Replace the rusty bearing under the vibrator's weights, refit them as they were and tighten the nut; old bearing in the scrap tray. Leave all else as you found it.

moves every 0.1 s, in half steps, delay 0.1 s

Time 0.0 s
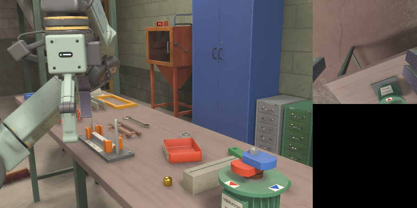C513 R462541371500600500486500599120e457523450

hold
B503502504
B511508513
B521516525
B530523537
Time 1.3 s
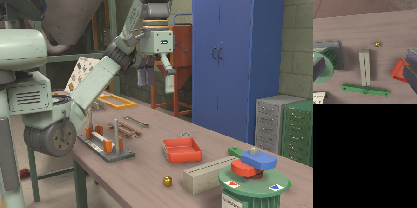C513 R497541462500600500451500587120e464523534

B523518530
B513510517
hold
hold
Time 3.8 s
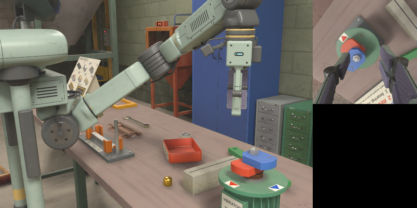C513 R544549426499600500532500595050e499530491

R524554476499524498500
R509536491499516498500
R502518499
hold
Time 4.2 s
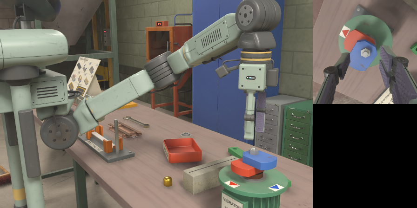C513 R548560421500600500547500588050e501534490

hold
hold
R504508500500500500481
R508520498
R509532495
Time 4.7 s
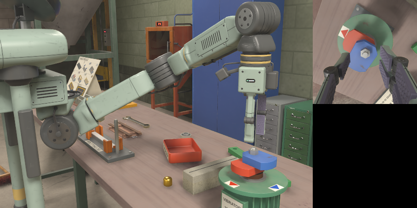C513 R549561421500600500547500588049e502535490

R509538495
R506532499
R501520502
R500510500
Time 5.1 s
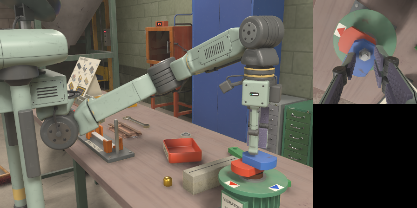C513 R550568421500600500547500588031e503538491

hold
hold
R500500500500500500469
hold
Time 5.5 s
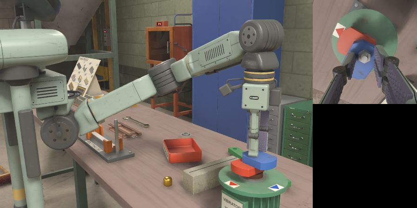C513 R551569421500600500547500588031e503539491

hold
hold
hold
hold
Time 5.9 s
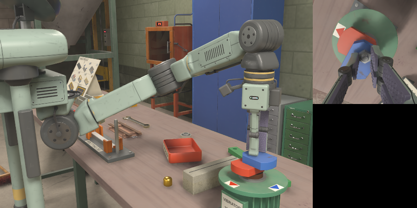C513 R550569421500600500547500588018e503539491

hold
hold
hold
hold
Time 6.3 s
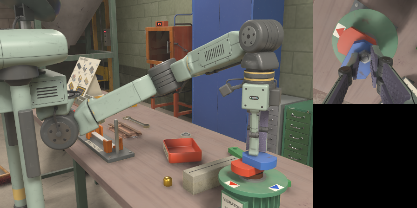C513 R550569421500600500547500588018e503539491

R501498502500476500500
R501498502500450500500
R500498504500422500500
R500498504500402500500
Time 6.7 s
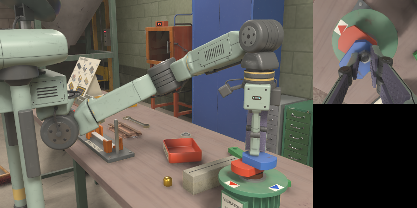C513 R550569421500600500523500597018e503537492

R500498504500392500500
R500498504500392500500
R498498505500388500500
R497498504500390500500
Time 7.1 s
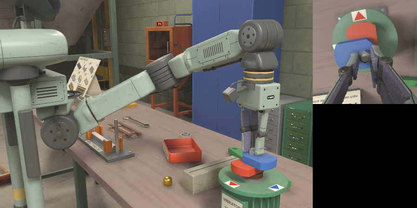C513 R550569422500600500445500583018e501534493

R497498504500392500500
R497498504500394500500e496492502
R496498502500392500500
R496498502500392500500e498498501
